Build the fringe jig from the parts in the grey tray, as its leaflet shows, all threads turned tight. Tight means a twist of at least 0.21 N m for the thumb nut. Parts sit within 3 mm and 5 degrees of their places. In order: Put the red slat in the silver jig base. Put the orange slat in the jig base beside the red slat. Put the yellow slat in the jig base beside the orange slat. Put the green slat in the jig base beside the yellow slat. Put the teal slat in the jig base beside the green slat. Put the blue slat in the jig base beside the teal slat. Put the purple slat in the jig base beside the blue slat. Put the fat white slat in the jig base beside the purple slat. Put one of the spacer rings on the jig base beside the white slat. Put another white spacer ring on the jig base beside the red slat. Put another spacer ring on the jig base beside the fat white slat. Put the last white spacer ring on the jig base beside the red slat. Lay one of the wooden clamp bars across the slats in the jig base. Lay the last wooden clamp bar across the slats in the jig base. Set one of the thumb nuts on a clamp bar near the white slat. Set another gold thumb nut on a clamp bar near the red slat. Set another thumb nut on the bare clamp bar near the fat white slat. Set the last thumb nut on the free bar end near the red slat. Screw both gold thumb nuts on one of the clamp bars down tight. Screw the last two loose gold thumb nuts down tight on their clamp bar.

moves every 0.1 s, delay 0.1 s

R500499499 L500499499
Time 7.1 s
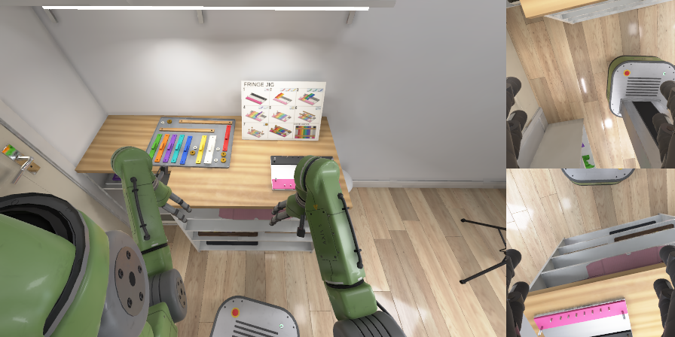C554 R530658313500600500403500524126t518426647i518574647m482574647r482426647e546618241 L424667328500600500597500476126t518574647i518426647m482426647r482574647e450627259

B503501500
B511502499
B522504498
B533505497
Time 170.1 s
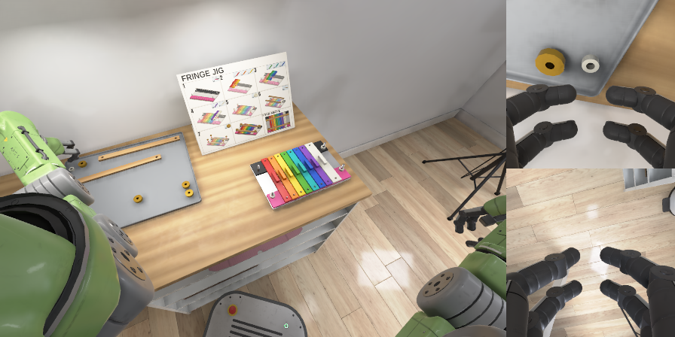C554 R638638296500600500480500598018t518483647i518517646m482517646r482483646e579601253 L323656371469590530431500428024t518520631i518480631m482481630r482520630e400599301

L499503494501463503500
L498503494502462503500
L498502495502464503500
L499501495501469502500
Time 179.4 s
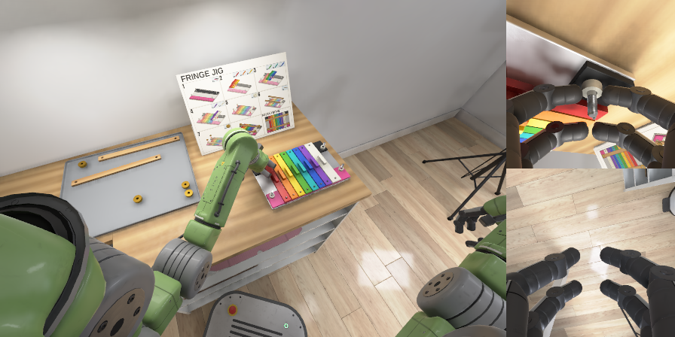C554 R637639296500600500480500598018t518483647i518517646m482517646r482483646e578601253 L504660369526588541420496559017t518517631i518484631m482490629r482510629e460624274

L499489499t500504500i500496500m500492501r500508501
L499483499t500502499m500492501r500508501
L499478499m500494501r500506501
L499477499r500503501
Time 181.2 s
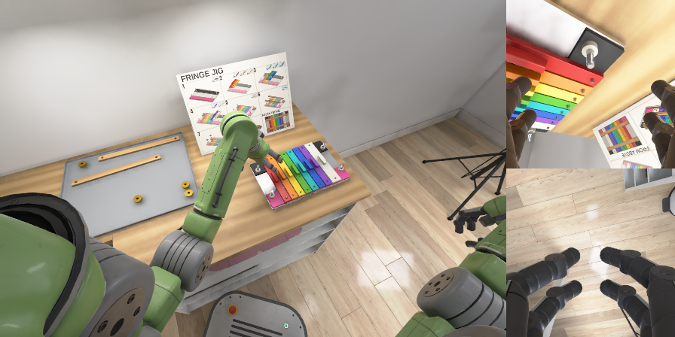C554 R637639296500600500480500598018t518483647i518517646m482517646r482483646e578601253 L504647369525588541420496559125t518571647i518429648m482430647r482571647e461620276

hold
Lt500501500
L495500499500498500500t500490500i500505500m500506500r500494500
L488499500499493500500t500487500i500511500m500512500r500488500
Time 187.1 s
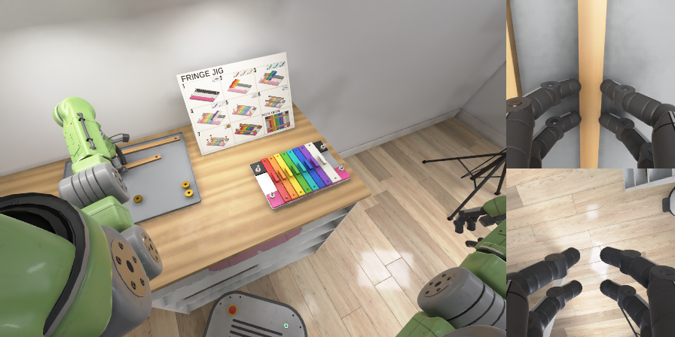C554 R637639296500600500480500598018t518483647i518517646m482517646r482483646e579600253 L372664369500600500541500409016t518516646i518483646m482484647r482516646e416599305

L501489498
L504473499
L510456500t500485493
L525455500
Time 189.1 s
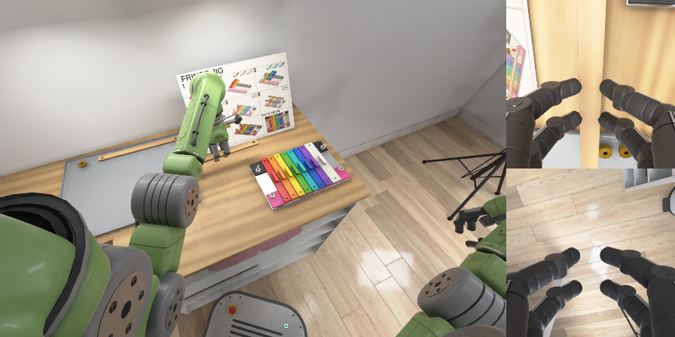C554 R637639296500600500480500598018t518483647i518517646m482517646r482483646e578600253 L473646372499600500541500409016t518515646i518483646m482484646r482516646e461590297

L565499501
L564500501
L564499502
L564500502
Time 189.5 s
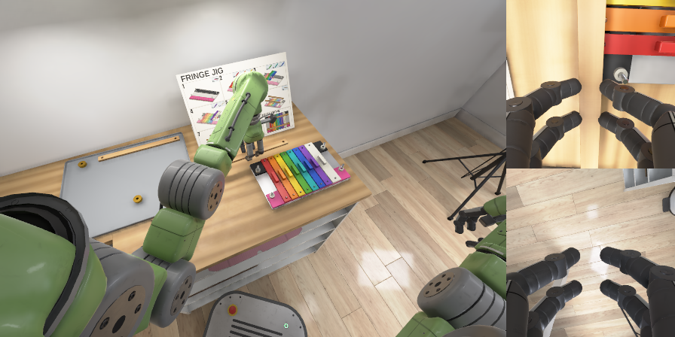C554 R637639296500600500480500598018t518483647i518517646m482517646r482483646e578600253 L504646373499600500541500409016t518515646i518483646m482484646r482516646e473588303

L564501502
L561503501
L554504501
L542505501
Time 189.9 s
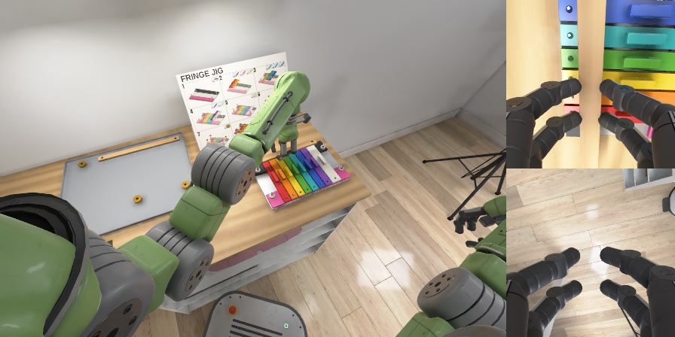C554 R637639296500600500480500598018t518483647i518517646m482517646r482483646e578600253 L527648374499600499541500409016t518515646i518483646m482484646r482516646e488584309

L527503501
L513502501
L504500500
hold
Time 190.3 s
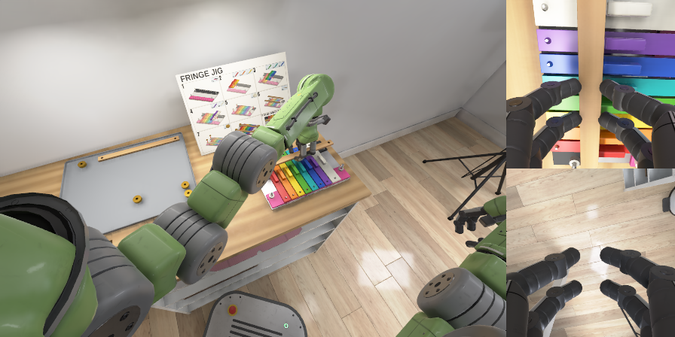C554 R637639296500600500480500598018t518483647i518517646m482517646r482483646e578600253 L537649374499600500541500409016t518515646i518483646m482484646r482516646e493583312

hold
hold
hold
L498499500
L496499500
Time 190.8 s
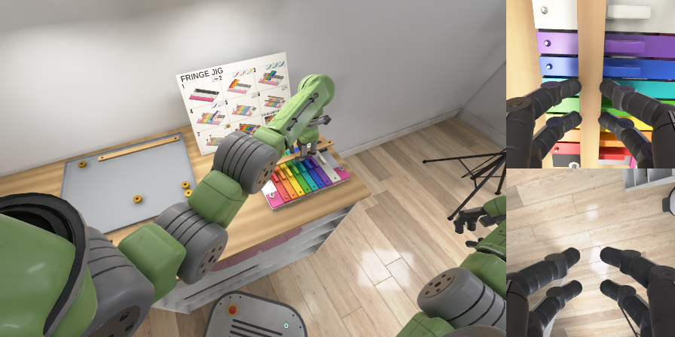C554 R637639296500600500480500598018t518483647i518517646m482517646r482483646e578600253 L538649375500600500541500409016t518515646i518483646m482484646r482516646e493583311

hold
hold
hold
L496500504500501500500e500502505
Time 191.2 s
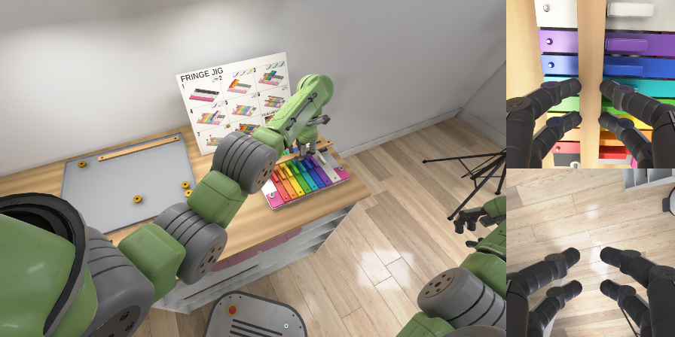C554 R637639296500600500480500598018t518483647i518517646m482517646r482483646e578600253 L537649375500600500540500409016t518515646i518483646m482484646r482516646e492583311

L494500508
L493500510500502499500
L494500509
L496501506
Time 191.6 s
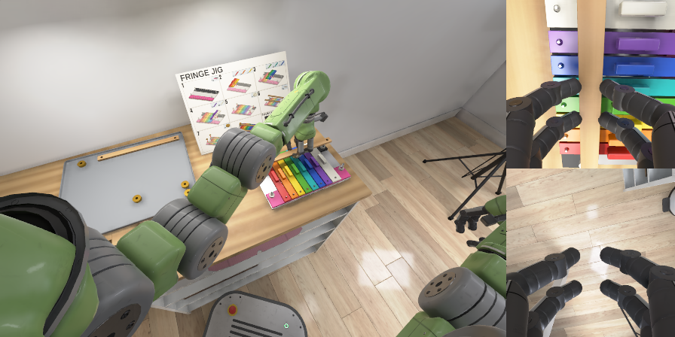C554 R637638296500600500480500598018t518483647i518517646m482517646r482483646e578600253 L535649379501600500538500408016t518515646i518483646m482484646r482516646e492583314

L498502501
L499504499
L499506498
L499508499
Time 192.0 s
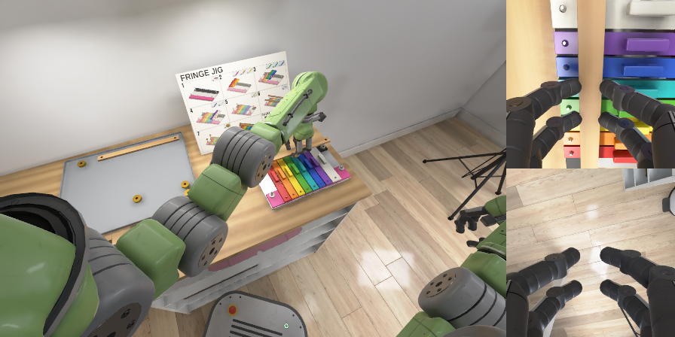C554 R637638296500600500480500598018t518483647i518517646m482517646r482483646e578600253 L535651379501600500538500408016t518515646i518483646m482484646r482516646e492583315

L499510499
L498511499
L498511499
L498508499
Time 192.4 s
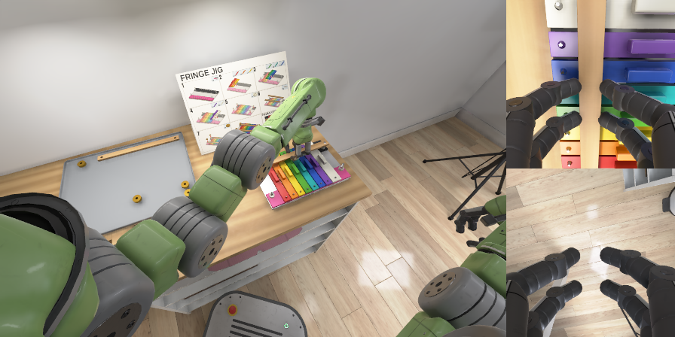C554 R637638296500600500480500598018t518483647i518517646m482517646r482483646e578600253 L535656380501600500539500408016t518515646i518483646m482484646r482516646e492586315

L499505498
L499502498
hold
hold
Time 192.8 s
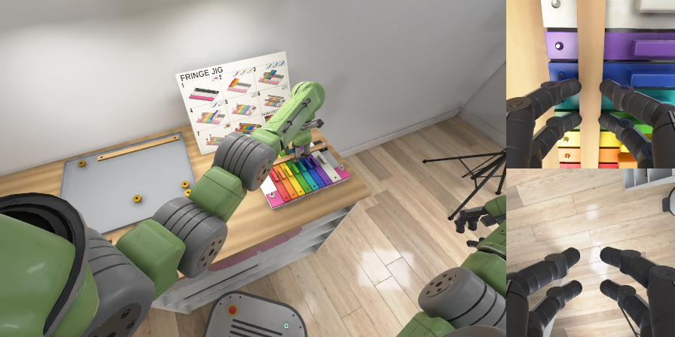C554 R637638296500600500480500598018t518483647i518517646m482517646r482483646e578600253 L535657379501600500538500408016t518515646i518483646m482484646r482516646e492587315

hold
Lt500492497i500512495m500511496r500490496
L498498499t500501500i500501500m500501500r500499500e501502501
Li500499500m500499500r500501500e501505501
L499497499t500501500i500499500m500498500r500501500
L499495499t500501500i500498500m500498500r500502500
L499491499t500502500i500498500m500498500r500502500
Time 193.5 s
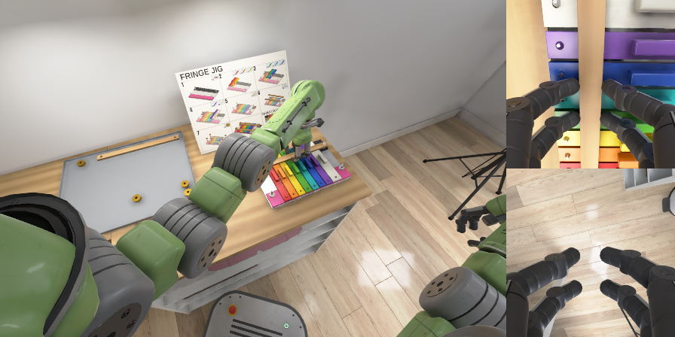C554 R637637296500600500480500598018t518483647i518517646m482517646r482483646e578599253 L535656379501600500538500408021t518518647i518481647m482481647r482518647e492587315

L498485498t500504500i500497500m500497500r500503500
L497479499r500503500
L489477499
L477479498
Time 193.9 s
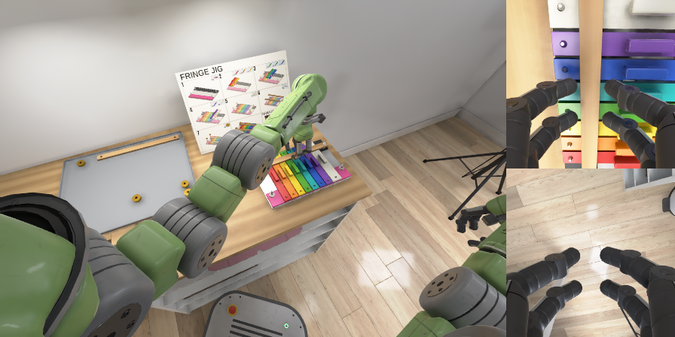C554 R637637296500600500480500598018t518483647i518517646m482517646r482483646e578599253 L533648380501600500538500408027t518521647i518478647m482479647r482521647e491583314

L458486498
L442493498500500501500
L434499498
L433500498500501501500
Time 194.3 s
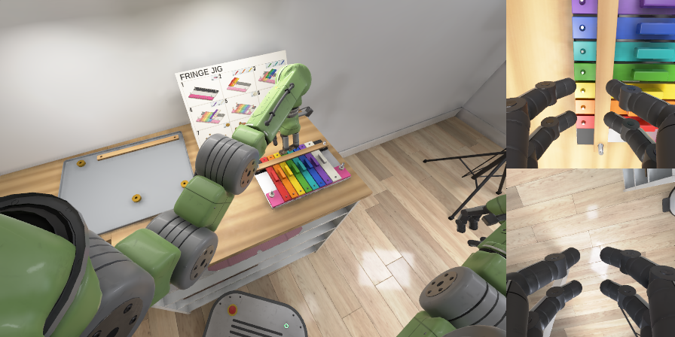C554 R637637296500600500480500598018t518483647i518517646m482517646r482483646e578599253 L513644379500600501538501408027t518522647i518478647m482478647r482522647e478586309

L434500498
L434500498501500501500
L434500498
L434500498500500501500
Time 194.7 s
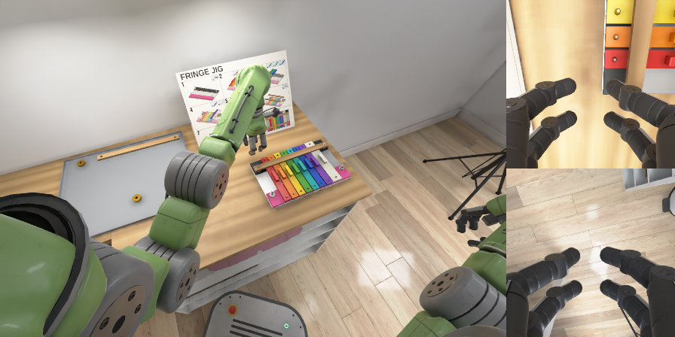C554 R637637296500600500480500598018t518483647i518517646m482517646r482483646e578599253 L486644379500600502538502408027t518522647i518478647m482478647r482522647e465590303

L434499499
L434500499500500501500
L434500500
L435500501501500501500
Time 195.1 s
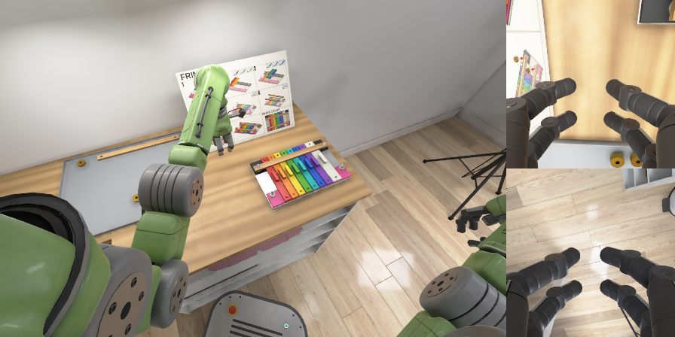C554 R637637296500600500480500598018t518483647i518517646m482517646r482483646e578599253 L459644379500600502538502407027t518522647i518478647m482478647r482522647e454592301

L436500504
L436500507
L438499515501501501500
L441500522
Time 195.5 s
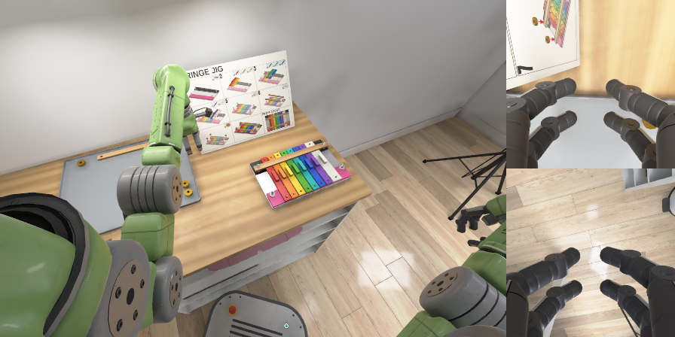C554 R637637296500600500480500598018t518483647i518517646m482517646r482483646e579599253 L436644381500600503538503407027t518522647i518478647m482478647r482522647e444591304

L445501531
L450501537501500501500
L457502538502500502500
L464503533
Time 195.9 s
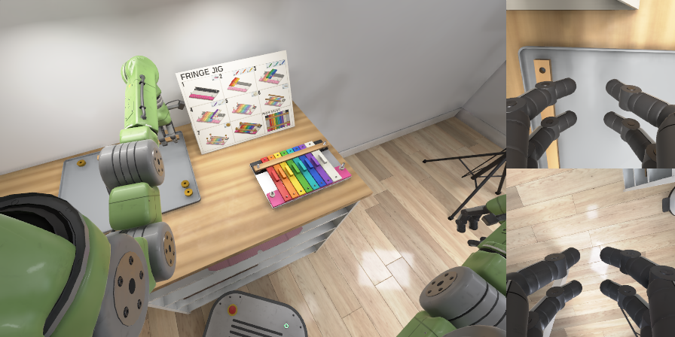C554 R637637296500600500480500598018t518483647i518517646m482517646r482483646e579599253 L414645394499600503537503407027t518522647i518478647m482478647r482522647e433586319

L474502523
L484501514
L494500507
hold
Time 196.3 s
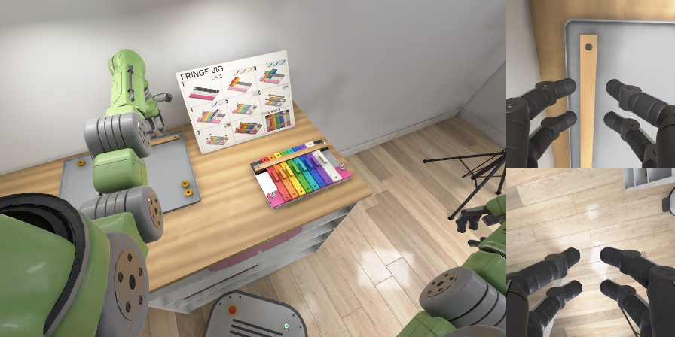C554 R637637296500600500480500598018t518483647i518517646m482517646r482483646e579599252 L404647403498600504537504407027t518522647i518478647m482478647r482522647e428581327

hold
hold
hold
hold
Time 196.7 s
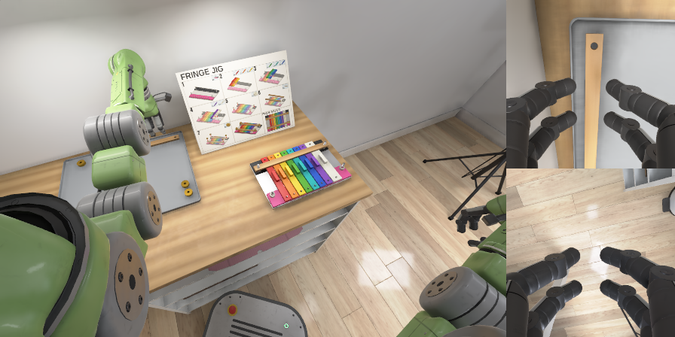C554 R637637296500600500480500598018t518483647i518517646m482517646r482483646e579599253 L404647403498600505537505407027t518522647i518478647m482478647r482522647e428581327

L502499498
L503499498
hold
hold
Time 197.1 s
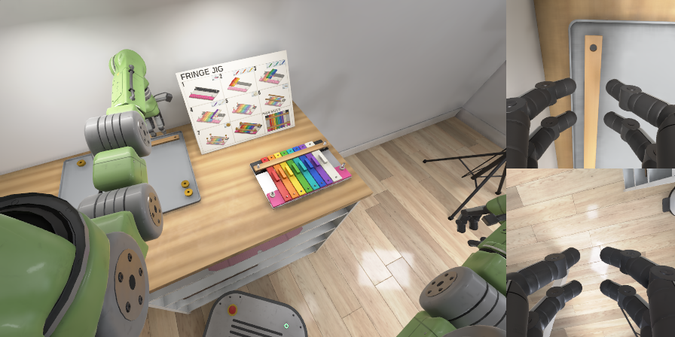C554 R637637296500600500480500598018t518483647i518517646m482517646r482483646e579599253 L405647403498600505537505407027t518522647i518478647m482478647r482522647e429582326

L500499499
hold
L498500498t500501500i500499500m500499500
L494502495
L486505492501500500500
L475508488
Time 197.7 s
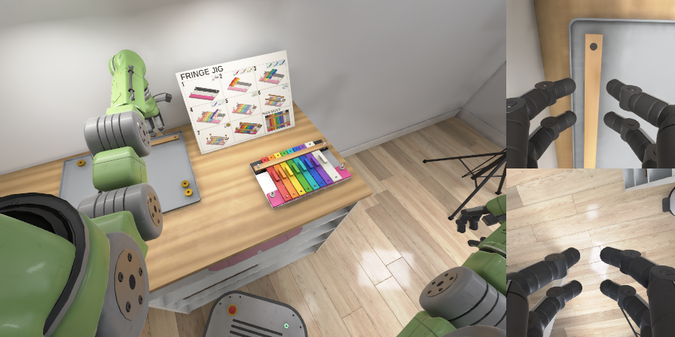C554 R637637296500600500480500598018t518483647i518517646m482517646r482483646e579599253 L402648402498600505537506407029t518522647i518477647m482478647r482522647e427583325

L467512484501500500500
L464514482
L468517483501500501500
L476520488
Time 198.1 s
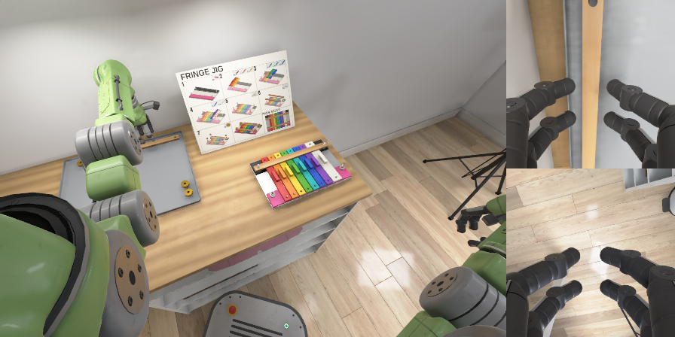C554 R637637296500600500480500598018t518483647i518517646m482517646r482483646e579599253 L388654396498600506537507407029t518523647i518477647m482477647r482522647e421587321

L487521492
L495516496
L499510498
L501504497
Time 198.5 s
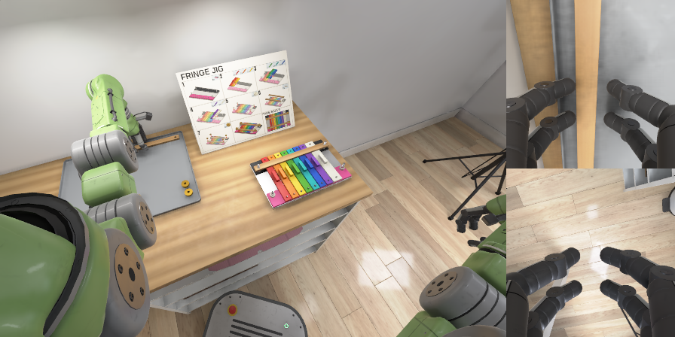C554 R637637296500600500480500598018t518483647i518517646m482517646r482483646e579599253 L385661394497600506537507407029t518523647i518477647m482477647r482522647e419591321

L502501494
L503500491
L504500490r500501500
L505500489
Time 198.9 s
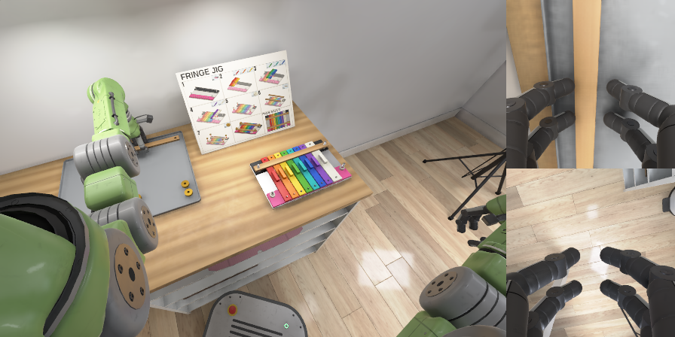C554 R637637296500600500480500598018t518483647i518517646m482517646r482483646e579599253 L385662392497600507537507407029t518522646i518477647m482477647r482522647e421593318

L504500490m500501499
L503500492
L502500494
hold
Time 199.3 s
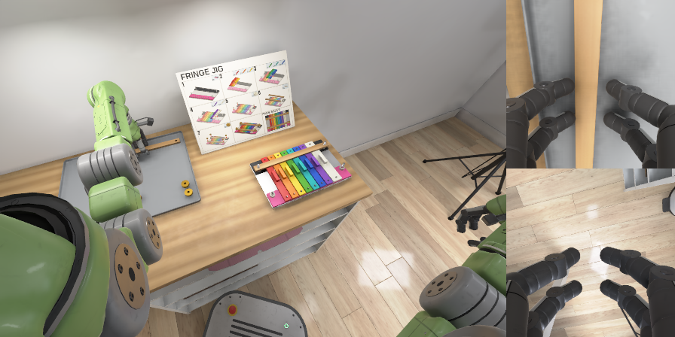C554 R637637296500600500480500598018t518483647i518517646m482517646r482483646e579599253 L387662389497600507537507407029t518522646i518477647m482477646r482522646e422596315

hold
Lt500502501
Lr500502501
L500501500499500499500t500503501
L499502501497500498500r500501500
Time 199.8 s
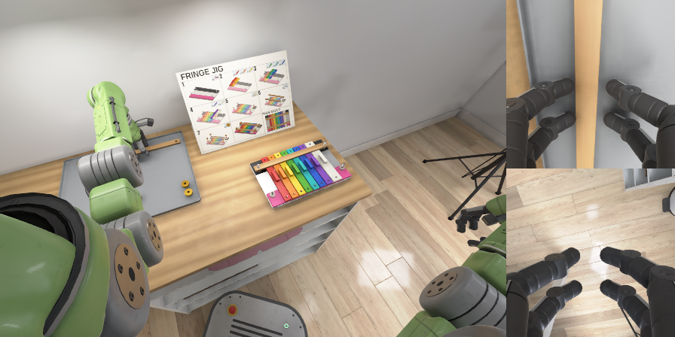C554 R637637296500600500480500598018t518483647i518517646m482517646r482483646e579599253 L387662389497600506537507407029t518521647i518477647m482478646r482522647e422595316

Re501499501 L498503502496500498500r500501500e494493513
L498503502496500498500
L498503501497500499500
L499503500
